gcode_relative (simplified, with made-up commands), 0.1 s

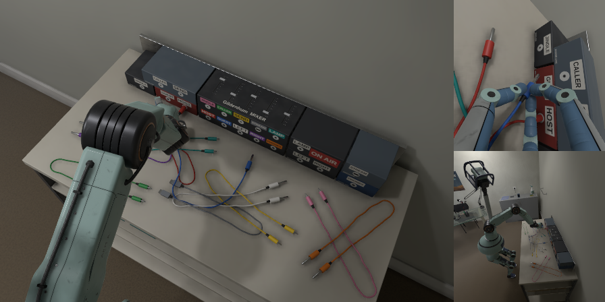R 623 285 52, 55 61 -57, 84 -37 41, 9, tips 0 -13 147, 9 4 145, -11 10 147. Base. Camera 70 -257 1046, 45 24 -86, 50 -87 2

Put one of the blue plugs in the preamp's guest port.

G91 G1 X-0.7 Y2.0 Z3.4 A0.0 B0.0 C-4.2 S0.0
